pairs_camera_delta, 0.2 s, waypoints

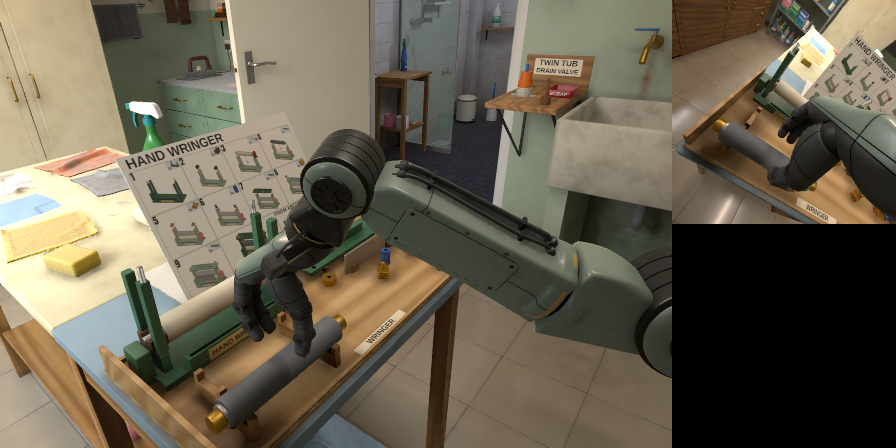R -73 147 595, 11 91 39, -76 -18 62, 55, tips 19 19 148, 31 93 150, 8 93 149, -13 48 80. Base. Camera 1282, -4 -89 -45

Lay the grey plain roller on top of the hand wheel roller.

position x=+0 y=+9 z=+4 grip=-1 thumb thumb_x=+0 thumb_y=+0 thumb_z=+0 index index_x=+0 index_y=+0 index_z=+0 middle middle_x=+0 middle_y=+0 middle_z=+0 ring ring_x=+0 ring_y=+0 ring_z=+0 | base forward=+0 left=+0 turn_left=+0.0
